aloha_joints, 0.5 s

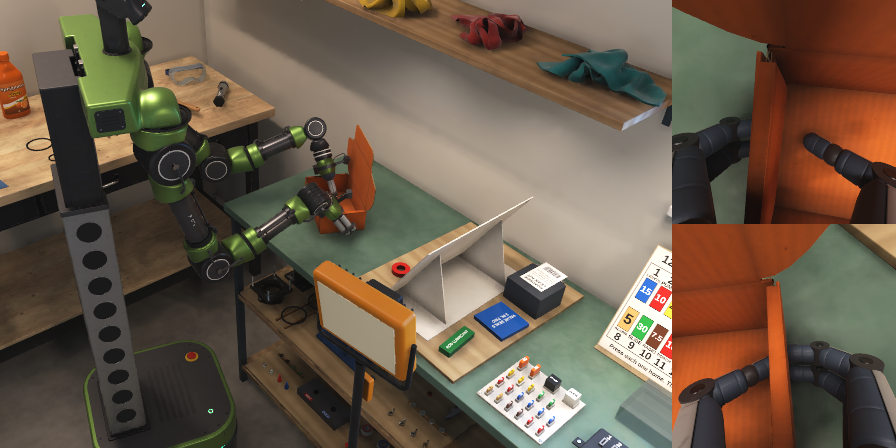R joints -10 9 103 28 -65 95, 655 -101 13, 63 -11 -77, -18 -98 0, 6, tips 0 -13 129, 12 10 129, -12 11 130. L joints -6 30 80 35 -97 89, 680 111 8, 26 6 -96, -15 -98 -11, 36, tips 0 27 129, 12 -26 130, -12 -26 131. Torso joints 595. Base. Camera -149 -1681 1315, 35 73 -59, 92 -40 5
[-0.098, 0.518, 1.399, 0.611, -1.693, 1.558, 0.29, 0.000, 0.027, 0.129, 0.012, -0.026, 0.130, -0.012, -0.026, 0.131, -0.179, 0.157, 1.797, 0.493, -1.140, 1.660, 0.05, 0.000, -0.013, 0.129, 0.012, 0.010, 0.129, -0.012, 0.011, 0.130, 0.595, 0.000, 0.000, 0.000]

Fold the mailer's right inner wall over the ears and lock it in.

[-0.102, 0.518, 1.375, 0.596, -1.678, 1.547, 0.34, 0.000, 0.035, 0.133, 0.012, -0.026, 0.130, -0.012, -0.026, 0.131, -0.221, 0.104, 1.763, 0.413, -0.956, 1.615, 0.00, 0.000, -0.008, 0.126, 0.012, 0.007, 0.129, -0.012, 0.008, 0.129, 0.593, 0.000, 0.000, 0.000]
